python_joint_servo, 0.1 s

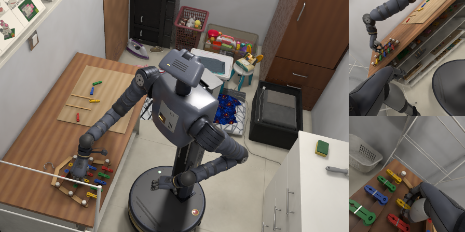R joints 12 24 -23 101 34 -65 -11, 509 -151 35, 1 0 -100, 81 59 1, 11, tips 15 32 125, 22 58 125, 4 57 124, -11 44 112, -21 39 60. L joints -45 10 -2 139 35 -71 -55, 198 138 35, 0 0 -100, -50 86 0, 96, tips 15 12 123, 21 -106 124, 4 -106 125, -13 -107 122, -28 -104 102. Torso joints 733. Base. Camera 870 747 1622, -49 -46 -74, -77 63 11
right.servo_j([0.214, 0.416, -0.400, 1.767, 0.585, -1.143, -0.191])
right.gripper.move(0.011)
right.move_thumb(0.015, 0.032, 0.125)
right.move_index(0.022, 0.058, 0.125)
right.move_middle(0.004, 0.057, 0.124)
right.move_ring(-0.011, 0.044, 0.112)
right.move_little(-0.021, 0.039, 0.060)
left.servo_j([-0.792, 0.176, -0.036, 2.434, 0.616, -1.235, -0.960])
left.gripper.move(0.096)
left.move_thumb(0.015, 0.012, 0.123)
left.move_index(0.021, -0.106, 0.124)
left.move_middle(0.004, -0.106, 0.125)
left.move_ring(-0.013, -0.107, 0.122)
left.move_little(-0.028, -0.104, 0.102)
torso.move(0.733)
base.move(0.000, 0.000, 0.000)

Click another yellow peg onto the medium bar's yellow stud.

right.servo_j([0.202, 0.415, -0.403, 1.733, 0.595, -1.123, -0.205])
right.gripper.move(0.000)
right.move_thumb(0.012, 0.037, 0.123)
right.move_index(0.021, 0.055, 0.124)
right.move_middle(0.004, 0.056, 0.123)
right.move_ring(-0.012, 0.049, 0.115)
left.servo_j([-0.785, 0.174, -0.040, 2.436, 0.609, -1.244, -0.954])
torso.move(0.732)
